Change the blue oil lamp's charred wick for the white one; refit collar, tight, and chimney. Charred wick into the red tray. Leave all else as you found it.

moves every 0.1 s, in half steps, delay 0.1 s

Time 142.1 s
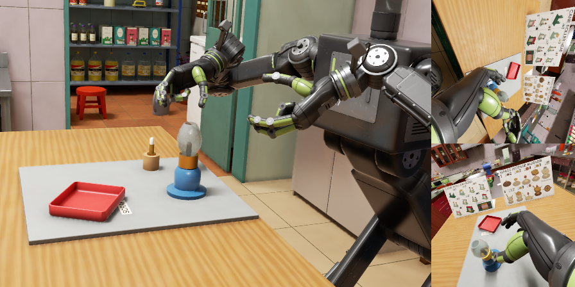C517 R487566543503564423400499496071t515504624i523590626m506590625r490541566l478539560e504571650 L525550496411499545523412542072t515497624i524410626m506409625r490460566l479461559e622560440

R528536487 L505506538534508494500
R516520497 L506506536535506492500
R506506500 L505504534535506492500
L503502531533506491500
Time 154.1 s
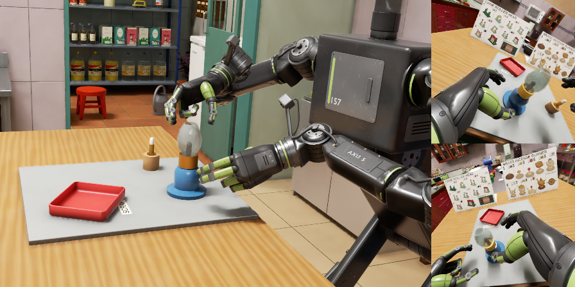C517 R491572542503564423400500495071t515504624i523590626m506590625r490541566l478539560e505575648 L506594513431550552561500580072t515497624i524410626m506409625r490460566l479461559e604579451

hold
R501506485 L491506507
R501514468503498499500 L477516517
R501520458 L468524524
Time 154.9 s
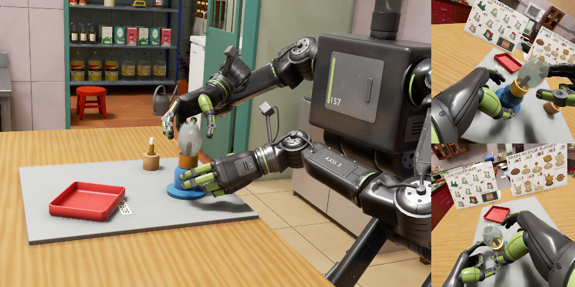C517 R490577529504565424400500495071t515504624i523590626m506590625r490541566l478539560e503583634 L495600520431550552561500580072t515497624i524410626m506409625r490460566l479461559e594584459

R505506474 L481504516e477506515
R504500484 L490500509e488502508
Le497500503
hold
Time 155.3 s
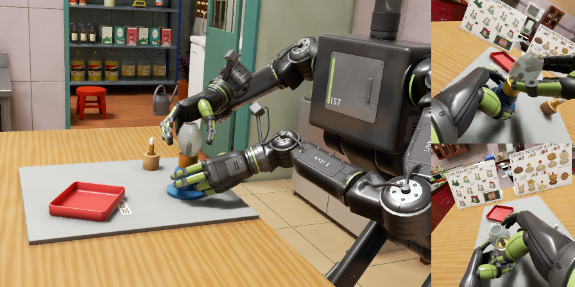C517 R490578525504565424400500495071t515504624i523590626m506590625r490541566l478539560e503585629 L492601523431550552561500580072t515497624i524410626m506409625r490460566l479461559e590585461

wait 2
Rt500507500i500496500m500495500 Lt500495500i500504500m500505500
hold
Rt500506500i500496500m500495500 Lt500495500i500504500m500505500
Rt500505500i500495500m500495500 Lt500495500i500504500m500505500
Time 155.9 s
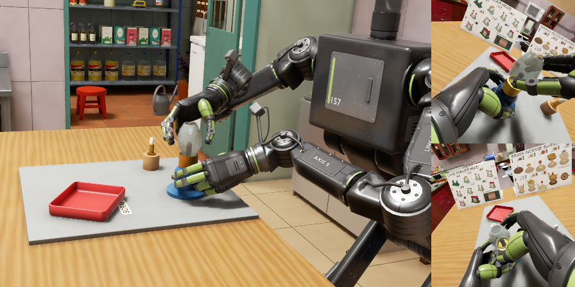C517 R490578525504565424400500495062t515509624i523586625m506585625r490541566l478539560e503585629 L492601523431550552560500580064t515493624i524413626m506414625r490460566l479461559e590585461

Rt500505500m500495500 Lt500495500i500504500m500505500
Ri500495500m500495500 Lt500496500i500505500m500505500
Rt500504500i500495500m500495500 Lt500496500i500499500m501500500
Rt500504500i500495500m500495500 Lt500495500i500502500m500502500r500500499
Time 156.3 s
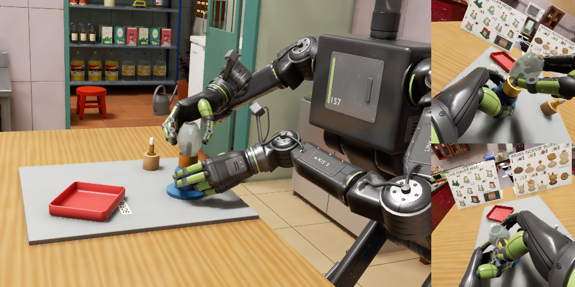C517 R490578525504565424400500495050t515514624i524580626m506579626r490541566l478539560e503585629 L492601523431550552560500580057t515489624i524416626m506417626r490460566l479461559e590585461

Rt500500501i501500500m500499500 Lt500485498i499507499m500507498r500500497l500499498
Rt500510499i500496499m500495498r500500499l501500499 Lt501476496i499513499m499513497l501500497
Rt501520497i499491499m500491498r500500497l501500497 Lt502475496i499513499m500513497r500500497l501500497
Rt502527494i499487498m500487496 Lt502474495i499515498m500515497r500500497l501499497
Rt502525495r500500497l501500497 Lr500500497l501500497
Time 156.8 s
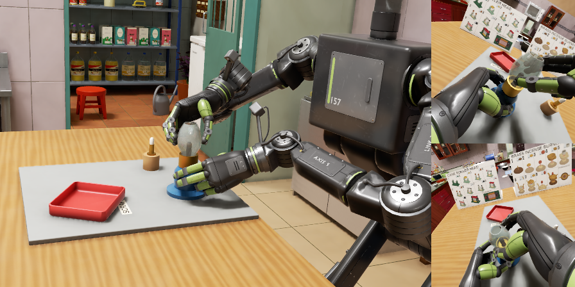C517 R490578525504565424400500495048t515516624i524579625m506578625r490540564l479539558e503585629 L492601523431550552561500580053t515486624i524417625m506419625r490460563l479461556e590585461

Rt502526494i499486498m500486496r500500497l500500498 Lm499514497r500500497l500500498
Rl500500498 Lr500500497l500500498
Rm500486497r500500497l500500498
Lr500499498l500499498
Rr500501497l500501498
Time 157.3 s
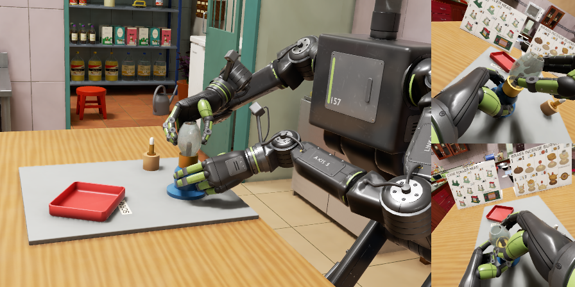C517 R490578525504565424400500495047t515516624i524578625m506578625r490540559l479540554e503585629 L492601523431550552561500580053t515486624i524418625m506419625r490459558l479460552e590585461

hold
R502494501 Lt503474495r499499499l500499499
R502486501t503526494r499501498l500501498
R502478501
R502476501 Li499514499r500499499l500499500
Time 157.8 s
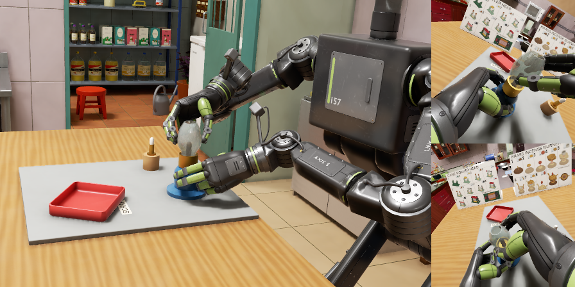C517 R490577525504565424400500495047t515516624i524578625m506578625r490542556l478541551e502584629 L492601523431550552561500580053t516487624i524418625m506420625r490459557l478459551e590585461

R504480501r500502499
L503498499502500501500
hold
hold
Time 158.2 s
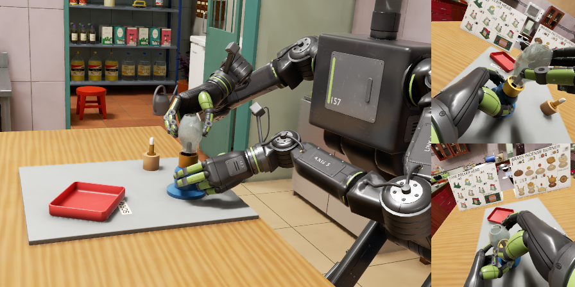C517 R491574525504565424400500495047t516516624i524578625m506578625r490543556l478541551e501583628 L492601523431550553561500580053t516487625i524418625m506420625r490458556l478458551e591585461

R503476499
R498452499500498500500
R478446501500490500500
R456456503500478500500
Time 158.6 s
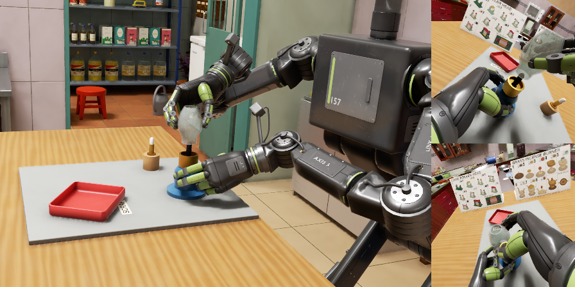C517 R489567525507565424400501491047t516516624i524578625m506577625r490543556l478541551e498579627 L492601523431550553561500580053t516487625i524418626m506420625r490458556l478458551e591585461

R437474504500470500500
R427494507500466500500
R423508508498464499500e505490527
R421520507498462499500e503498510
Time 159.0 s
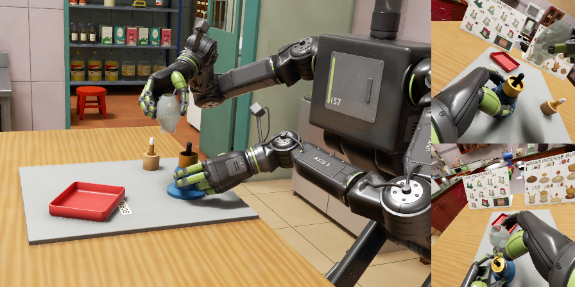C517 R474565527526565429406501466047t516516624i524578625m506577625r490543556l478541551e498573634 L492601523431550552560500580053t515487625i524418626m506420625r490458556l478458551e591585461

R423536508497464501500
R428550505497466501500
R441568504500470500500
R454580502501476503500
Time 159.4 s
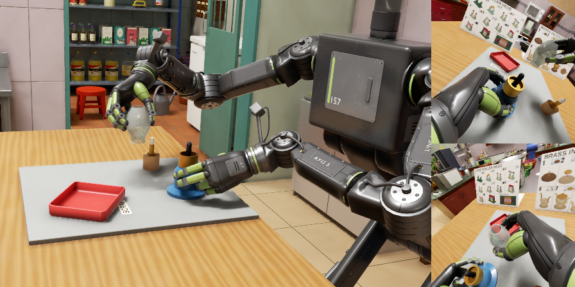C517 R458576528544564437418501443047t516516624i524578625m506577625r490543556l478541551e497575631 L492601523431550552561500580053t515487625i524418626m506420625r490458556l478458551e591585461

R476586502501486503500
R495584502
R503566503
R504546501
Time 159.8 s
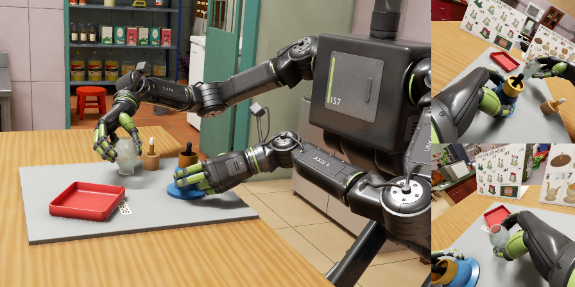C517 R454594529548564440421501438047t516516624i524578625m506577625r490543556l478541551e500581628 L492601523431550552560500580053t515487625i524418626m506420625r490458556l478458551e591585461

R503522499
hold
hold
hold
hold
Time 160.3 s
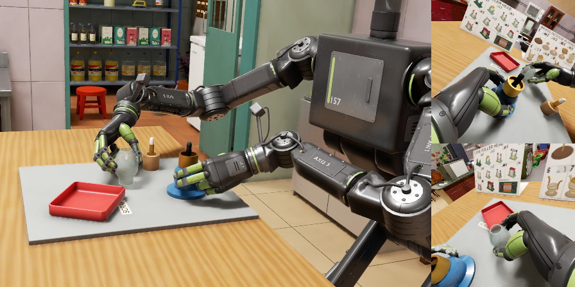C517 R454597528547565440421501438047t516516624i524578625m506577625r490543556l478541551e501582628 L492601523431550552561500580053t515487625i524418626m506420625r490458556l478458551e591585461

hold
R503496499
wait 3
R503500499
R502504501
R504508501
R504508500
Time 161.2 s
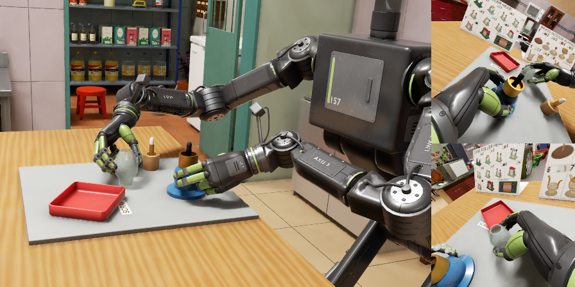C517 R454598529547565440421501438047t516516624i524578625m506577625r490543556l478541551e501582628 L492601523431550552561500580053t515487625i524418626m506420625r490458556l478458551e591585461

R503506499
R502496501
R503496499
hold
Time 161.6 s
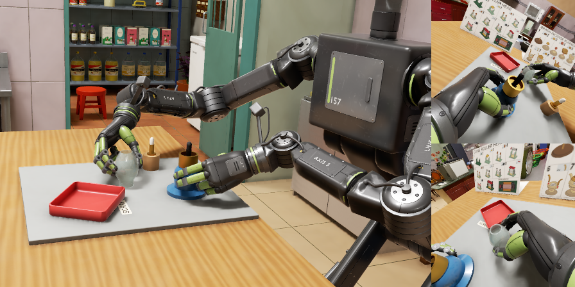C517 R454598529547565440421501438047t517516624i524578625m506577625r490543556l478541551e501582628 L492601523431550553561500580053t515487625i524418626m506420625r490458556l478458551e591585461

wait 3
Rt500522495i498489498m500490497
Rt500508499i499496500m500496499
Rt500499500i500501500m500501500
Rt500497500i501503500m500503500
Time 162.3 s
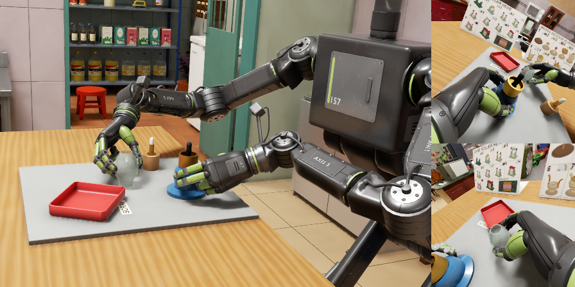C517 R454598528547565440421501438048t516515624i524579625m506578625r490543556l478541551e501582628 L492601523431550552561500580053t515487625i524418626m506420625r490458556l478458551e591585461

Rt500496500i500505500m500505500
Rt500494500i500506500m500506500r500499502l501498502
Rt499496500i499503500m500504500r500498506l501498505
Rt499498500r500498504l501498505
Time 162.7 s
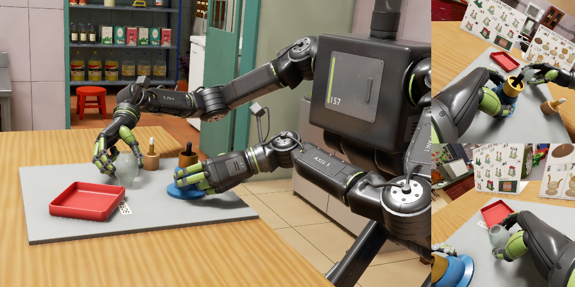C517 R454598529547565440421501438060t516510625i524585625m506584625r490543557l479540552e501582628 L492601523431550552561500580053t515487625i524418626m506420625r490458556l478458551e591585461

Rt499500500i500499500r500497504
Rr500498504l500500502
R502496501l500500502
R497480509
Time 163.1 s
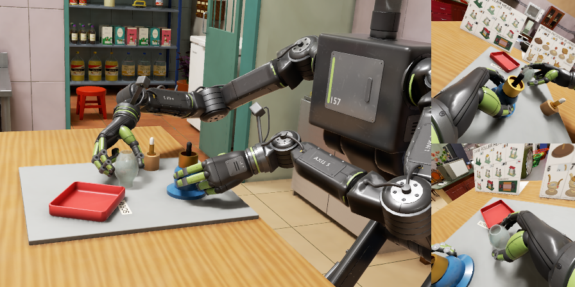C517 R454598529547565440421501438061t515509624i524584625m506584625r490539563l479539557e501582628 L492601523431550552561500580053t515487625i524418626m506420625r490458556l478458551e591585461

R489462519r500500502l500500502
R487446525503510499500
R491438524507522498500r500501501
R510448514513536499500r500501501e500478534
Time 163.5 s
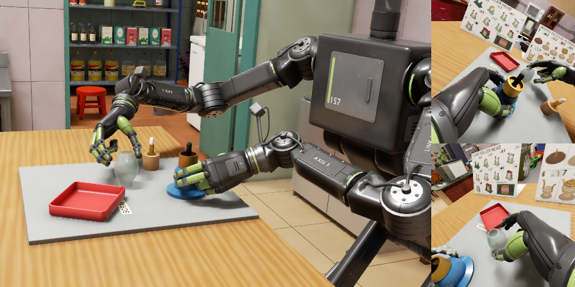C517 R451590533544565439418502443061t515509624i524584625m506585625r490539565l478539559e499577633 L492601523431550553561500580053t515487625i524418626m506420625r490458556l478458551e591585461

R528468500516550497500e504490525
R537476492518560498500e500494506
R538474490520566499500e491496479
R538470489522572498500e479500441
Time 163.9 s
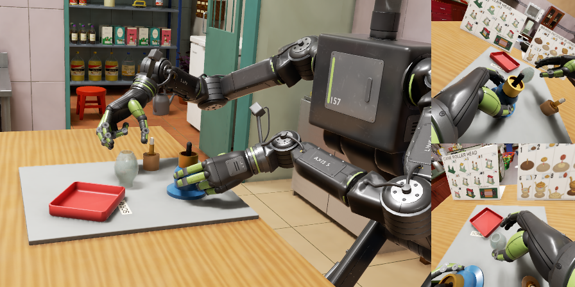C517 R456583533520573435403508479061t515509624i524584625m506585625r490540566l478539559e499575635 L492601523431550552561500580053t515487625i524418626m506420625r490458556l478458551e591585461

R542468486523580496500e467488405
R542468484522580498500e459456393
R532474488520562499500e464444412 Lt502473494m499512498r500499499
R522482493515542499500e477452434
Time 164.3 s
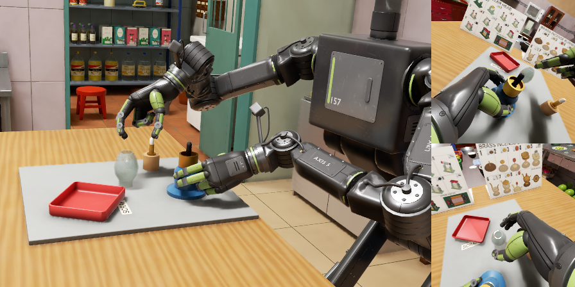C517 R463578531486582445407509536061t515509624i524584625m506585625r490540566l478539559e492568615 L492601523431550553561500580053t515487625i524418626m506420625r490458556l478458551e591585461

R519488494511534498500e485456443
R520486492510532497500e480424456
R521486491511532498500e478380462
R522484493512540496500e486354452
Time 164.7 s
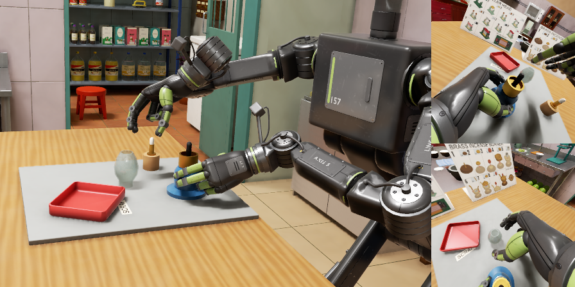C517 R467575530475587457420506560061t515509624i524584625m506585625r490540566l478539559e487551605 L492601523431550552560500580053t515487624i524418626m506420625r490457556l478458551e591585461

R524484494511550493500e505356434
R524482492511554493500e522374423
R527484491506564489500e534400421
R529488491497578484500e538428420
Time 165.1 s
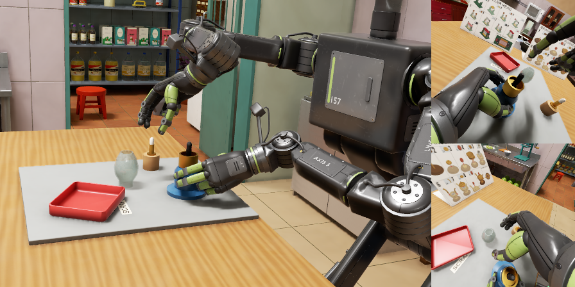C517 R471573529466591476449503586061t515509624i524584625m506585625r490540566l478539559e491523589 L492601523431550552560500580053t515487624i524418626m506420625r490457556l478458551e591585461

R531494490492586480500e540446427
R531496490491588479500e541454436
R531494490491588479500e537468447
R531494490489590479500e525488460
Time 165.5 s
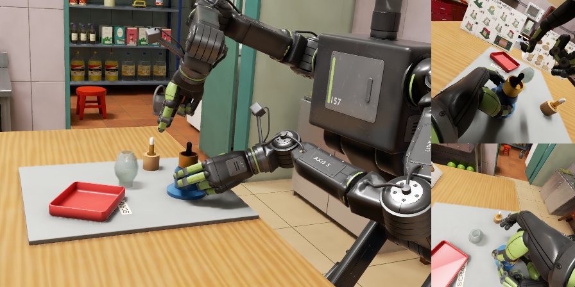C517 R478572527470595495522512597061t515509624i524584625m506585625r490540566l478539559e500513576 L492601523431550552561500580053t515487624i524418626m506420625r490457556l478458551e591585461

R529496490489590479500e510510480
R529496491489588479500
R530498494489588479500
R527498495489588479500
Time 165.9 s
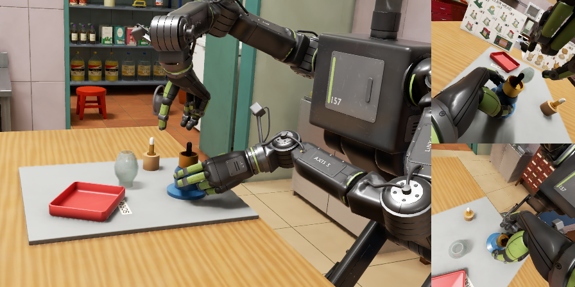C517 R484571525483599502574511566061t515509624i524584625m506585625r490540566l478539559e499516574 L492601523431550553561500580053t515487624i524418626m506420625r490457556l478458551e591585461

R527500497488588481500
R525500496489588483500
R520510499492590486500
R511520500494590493500
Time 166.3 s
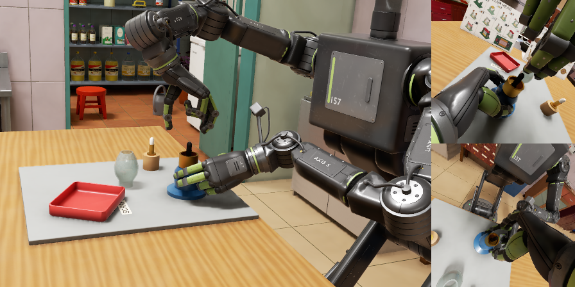C517 R490572523498600501600502504061t515509624i524584625m506585625r490540566l478539559e493519589 L492601523431550552561500580053t515487624i524418626m506420625r490457556l478458551e591585461

R506526502496586499500
R504524501498580499500
R504522501500568500500
R504518501499554502500
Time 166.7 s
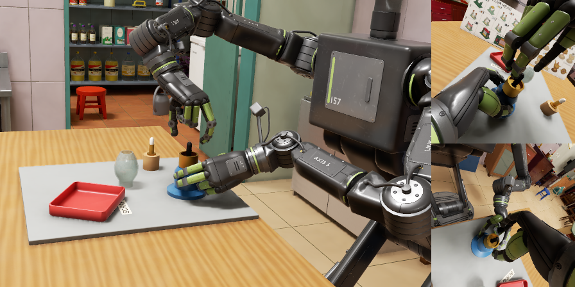C517 R491577523501600500582500443061t515509624i524584625m506585625r490540566l478539559e490517605 L492601523431550552561500580053t515487624i524418626m506420625r490457556l478458551e591585461

R504512501497540501500
R502508501498528499500
R502502501500516500500
hold
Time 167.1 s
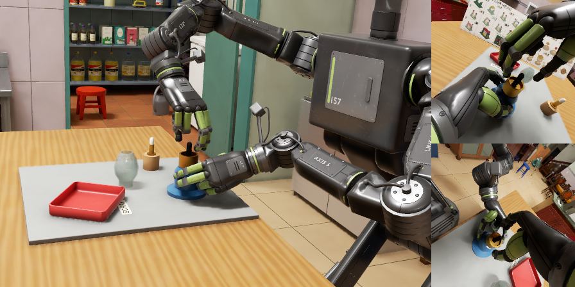C517 R491580524501600500564499423061t515509624i524584625m506585625r490540566l478539559e491516611 L492601523431550552561500580053t515487624i524418626m506420625r490457556l478458551e591585461

hold
hold
hold
R504510501
R504524501t500507500i499496500m500496500r500500499
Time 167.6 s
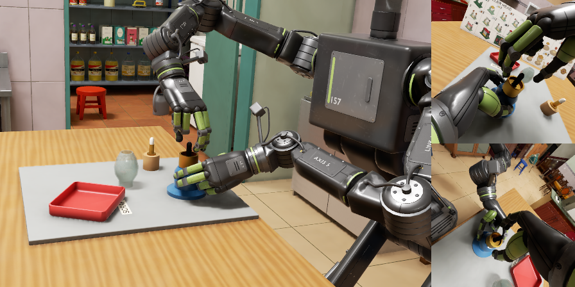C517 R491581524500600500563500422061t515509624i524584625m506585625r490540566l478539559e491516611 L492601523431550552561500580053t515487624i524418626m506420625r490457556l478458551e591585461

R504530501t500504500i500497500r499500500 Lt504473495
R502528501t500509499i500495500m500495499r500500499
R502524501t500501500i500499500m500499500r500500501
R502518501t500498500
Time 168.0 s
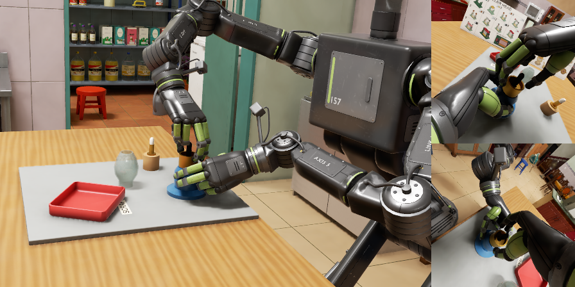C517 R491587524500600500563500422049t515516624i524580625m506580625r490540566l478539559e490519610 L492601523431550552561500580053t515487624i524418626m506420625r490457556l478458551e591585461

R504508501
Rt500498500
R503498499
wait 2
R502498501
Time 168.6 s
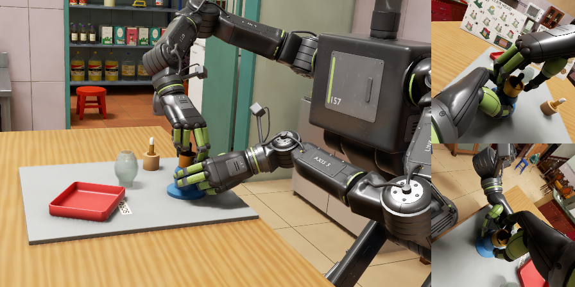C517 R491589524500600500563500422053t515513624i524580625m506581625r490540567l478539559e489520610 L492601523431550552561500580053t515487624i524418626m506420625r490457556l478458551e591585461

hold
R501500503
hold
R502498501
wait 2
Rt500505500i500495500m500495500 Lt504464491i499518497m499517496
Lt504462490i499519497m499518496
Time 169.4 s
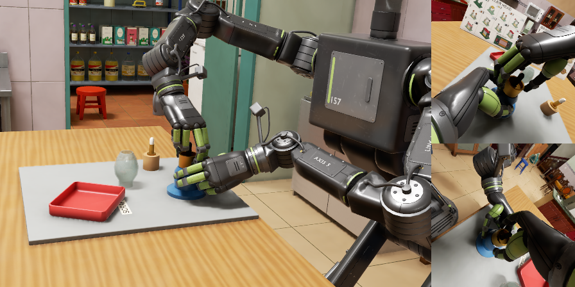C517 R491589524500600500563500422051t515514624i524579625m506579625r490540567l478539559e489520610 L492601523431550552561500580053t515487624i524418626m506420625r490457556l478458551e591585461

Rt500505500i500495500m500495500
Rt500504500i500495500m500495500 Lt504462489
Rt500504500i500495500m500495500
Rt500504500i500498500m500500499
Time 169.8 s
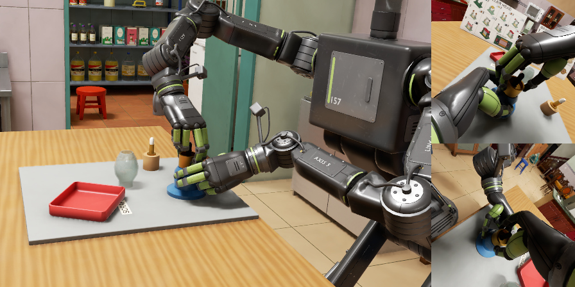C517 R491589524500600500563500422039t515519624i524573626m506574626r490540567l478539559e489520610 L492601523431550553561500580052t515486624i524418625m506420625r490457556l478458551e591585461

Rt500499500m500499500
Rt501513498i499493499m500492498r500500498l501500499
Rt502526493i499486497m499485496r500500497l501501498
Rt503536487i498481494m499481493r500500497l501500497
Rr500500497l501500497
Rt503535487i497481495m500480493r500500497l500500498
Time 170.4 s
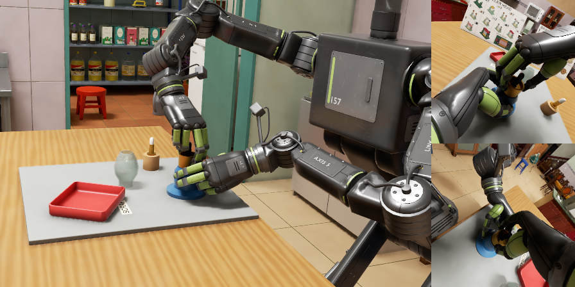C517 R491589524501600500563500422034t516523624i524571625m506573625r490540564l479539557e489520611 L492601523431550552560500580052t515486624i524418625m506420626r490457556l478458551e591585461

Rt502532489i498483496m500482494r500500497l500500498
Rt501524493i498487497m500485496r500500497l500500498
Rr500500497l501501498
R502498501500496500500r500501497l501501498
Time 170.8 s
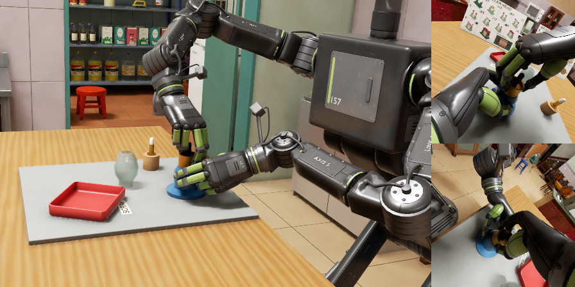C517 R491589524501600500563499422034t516523624i525571625m506573625r490540560l479539554e489520611 L492601523431550552560500580052t515486624i524418625m506420626r490457556l478458551e591585461

R502498501500486500500m500485495l500501498
R503498499502474501500t501527492i498486497m500484495r500501498
R503498499501462503500t501525493m500485495l500501499
R503498499499450502500r500501499l500501499
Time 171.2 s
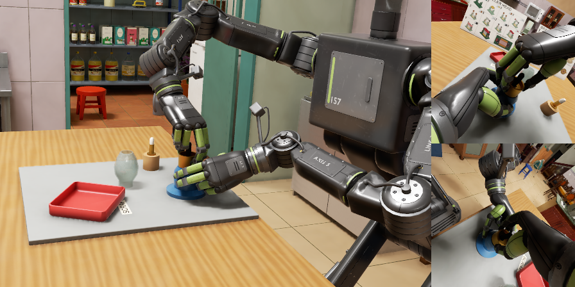C517 R491589524500600500573500432034t516522624i524571625m506572625r490541557l479541552e489522607 L492601523431550552560500580052t515486624i524418625m506420626r490457556l478458551e591585461

R502498501500438500500m500486495
R502498501502424501500t500529491i498485496m500485495r499501499
R504498500502410501500t500533489i497484495m500483494r499501499e514514409
R504496500500402500500t501536486i497482494m500481493
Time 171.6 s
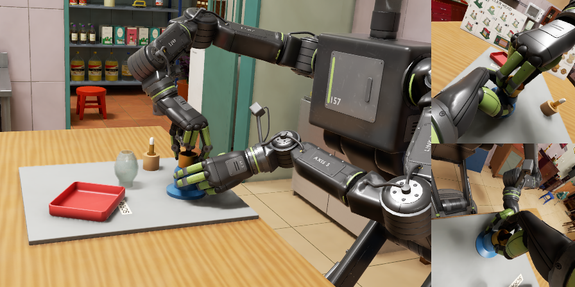C517 R491589524500600500597500477034t517522624i524570625m506572625r490542556l478542551e490527592 L492601523431550552560500580052t515486624i524418625m506420625r490457556l478458551e591585461

R504496500500400500500m500482493r500501499
R504496500502400501500
R504496500501400503500t500536487i498483495
R506496500499400502500
